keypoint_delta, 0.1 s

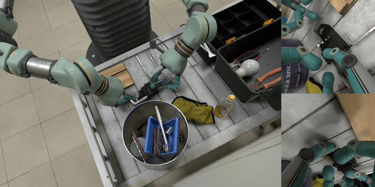R -128 626 279, 31 95 11, 55 -27 79, 11, tips 0 3 145, 16 9 109, -16 10 108. L -25 608 322, -64 65 -41, -24 34 91, 11, tips 0 -2 145, 16 -10 108, -16 -9 108. Base. Camera 643, -11 90 43, 99 12 0

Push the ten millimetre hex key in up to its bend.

R502501505506498508502499500t500498501i500500500m500500500 L499517501498509520506499487t500531511i500499500m500500500 B500500500
